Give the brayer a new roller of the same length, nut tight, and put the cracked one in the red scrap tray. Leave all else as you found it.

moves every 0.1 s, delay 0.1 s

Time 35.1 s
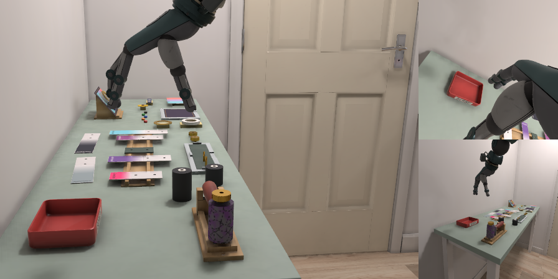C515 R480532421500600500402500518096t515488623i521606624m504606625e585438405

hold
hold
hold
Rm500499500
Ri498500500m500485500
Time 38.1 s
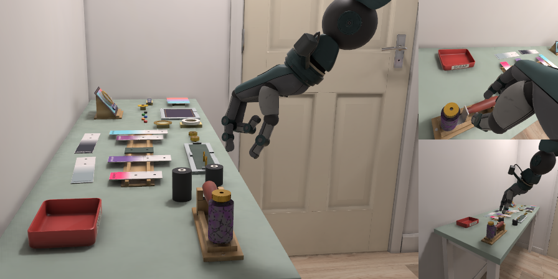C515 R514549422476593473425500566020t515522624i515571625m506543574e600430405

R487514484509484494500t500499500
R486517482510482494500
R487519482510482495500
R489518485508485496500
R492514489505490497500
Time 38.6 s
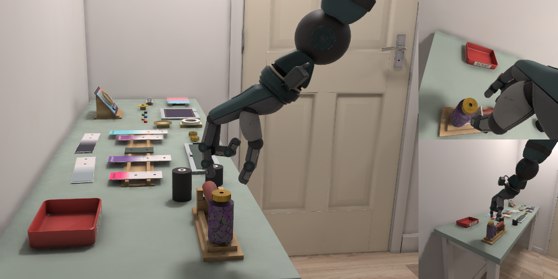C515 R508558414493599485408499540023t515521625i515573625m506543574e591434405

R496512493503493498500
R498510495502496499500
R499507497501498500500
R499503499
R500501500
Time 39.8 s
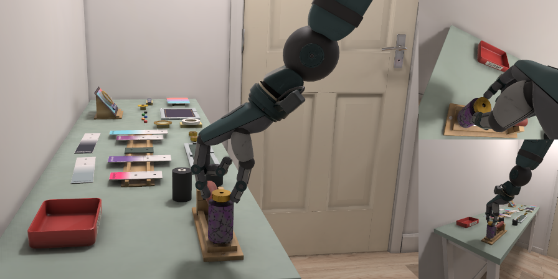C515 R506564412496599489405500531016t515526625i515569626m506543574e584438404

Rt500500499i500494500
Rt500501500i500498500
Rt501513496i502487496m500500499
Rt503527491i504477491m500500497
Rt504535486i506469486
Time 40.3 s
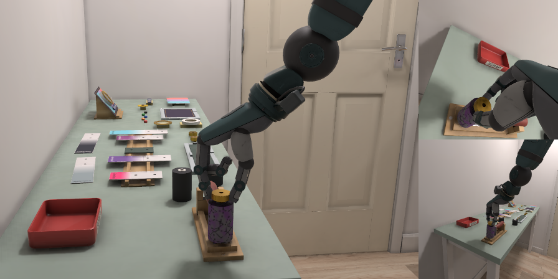C515 R506564412496599489405500531011t515528624i516564625m506543574e584438404

R500500499502497500500t504533486i505470486m500500497
R500499499506491499500i505469485m500500497
R499499498509486498500t504533486m500500497
R499500498511485498500m500500497
R500500497511484498500
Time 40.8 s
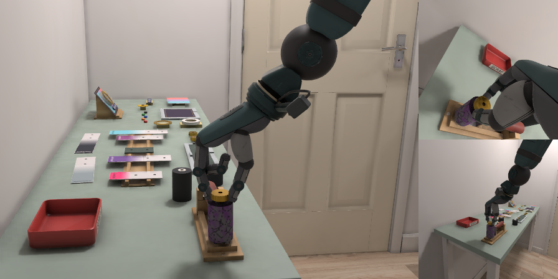C515 R506564412499600499401500517009t518530624i516564625m506543569e584438404

R500500497510485499500t499532486m500500497
R499500496510485500500
R500500496511485501500
R500500496511485502500t495532487m500500497
R501500496510486502500
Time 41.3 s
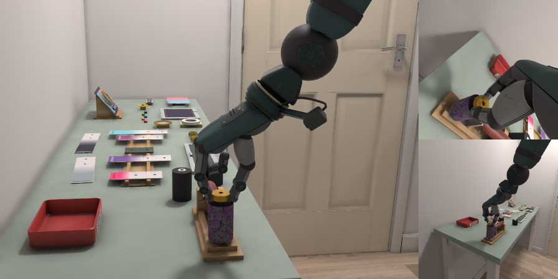C515 R506564412498598519401500489008t523530624i516564625m506543566e584438402

R501500496508489501500
Rt493531487m500501499
R499500497
hold
hold
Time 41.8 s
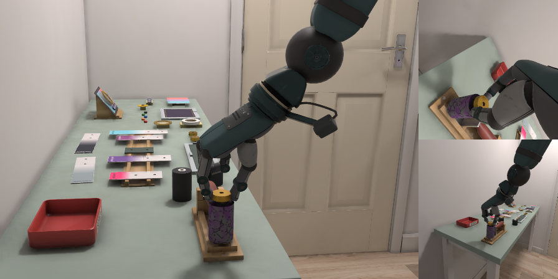C515 R506563412494596527403500477009t521530624i516564625m506544563e584438402

Rt493531487i505468485m500501500
Rt493527489i505471487
Rt494524491i504474489
Rt497523492i504476490
Rt500521493i504477491
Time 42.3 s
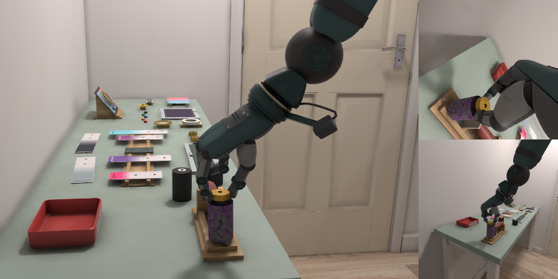C515 R506564411493596527403500477010t513529624i515564625m506545563e584438402

Rt501521493i504479492
Rt501521494i503480493
Rt502520494i504481493
hold
Rt502520494i503482494
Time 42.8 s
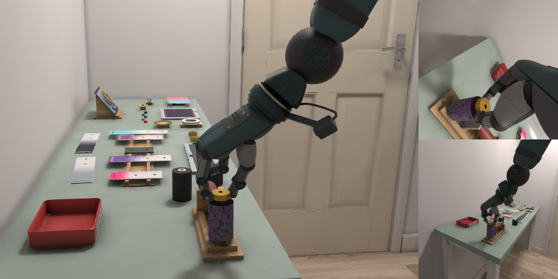C515 R506564411493596527403500476011t512528624i516563625m506545563e584438401

R501499501
Rt503520494i501483494
hold
hold
Rt502510498i501491498
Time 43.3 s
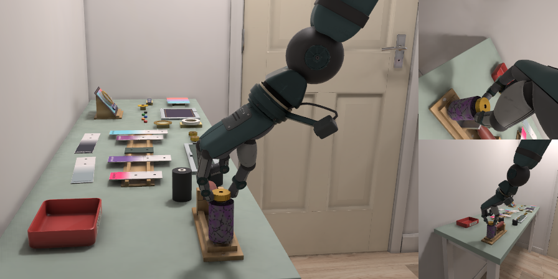C515 R506564411493596527403500476012t512528625i516563625m506545563e584438402

Rt499500500i501500500
Rt500498500i500502500
Rt500496500i500504500
Rt501493500i500507500m500499503
Rt502494500i499507500m500499506
Rt502497500i499504500
Rt502500500m500500506
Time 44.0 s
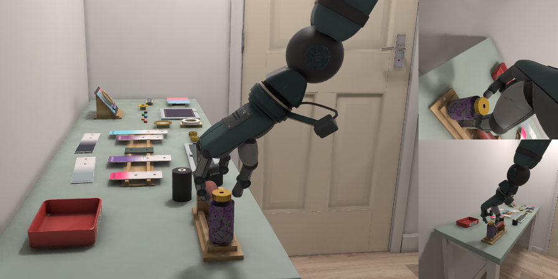C515 R506563411494596527403500476022t513521625i516571625m506544567e584438402

Rm500500505
Rm500499505
Rt501501500m500500502
Rm500500502
hold
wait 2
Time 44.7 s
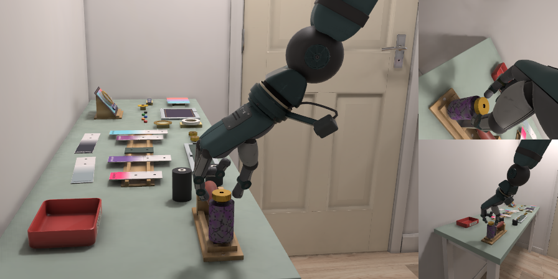C515 R506563411494596527403500476021t515522625i515572625m506544574e584438402

hold
R500501500
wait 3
R500488500t500489500i500512500
R500477499499501500500t500477500i500523500
R501472498494508499500t500472500i500528500
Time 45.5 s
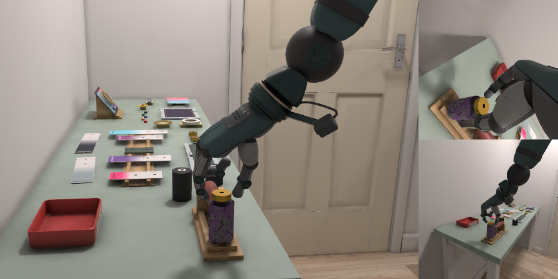C515 R506562411494596527403500476023t515520625i515574626m506544574e586437401

R503475496487516497500t500479499
R503483494481525495500
R503492492477531494500
R502496492476534494500
R501496492477536494500
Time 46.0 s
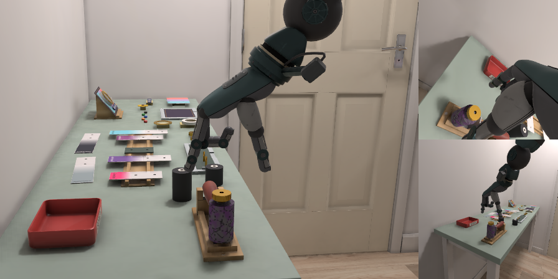C515 R508551407504600500401504511065t515492624i515600626m506544574e593432401

R500495492478536493500
R498494493479537493500
R496494495480537493500
R496495496482538493500
R494495497483539493500
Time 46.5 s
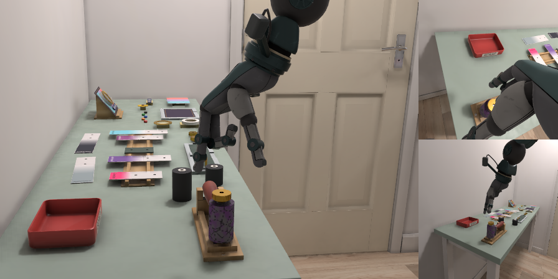C515 R507548402500590457431531565065t515492624i515600626m506544574e594432400

R493495498484539493500
R493495501486540493500
R492496503487540492500
R492497504488540492500
R492498505490541492500
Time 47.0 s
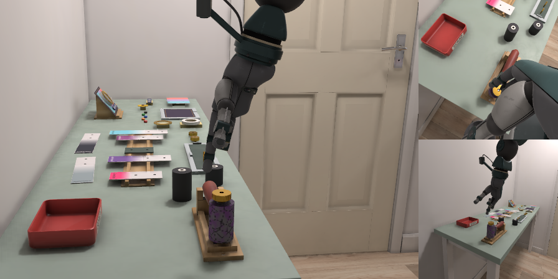C515 R502545401471576443495559581065t515492624i515600626m506544574e591434400

R493499506491542492500
R493499508493541492500
R495500509494541492500
R496501510495541492500
R497503510497537492500
